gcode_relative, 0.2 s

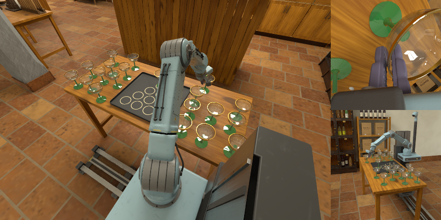R 120 -674 93, -20 -34 -92, -46 -80 39, 7. Base. Camera -23 117 706, 31 -57 -76, -88 -48 0

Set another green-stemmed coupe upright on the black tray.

G91 G1 X0.0 Y0.0 Z0.0 A0.0 B0.0 C0.0 S0.0
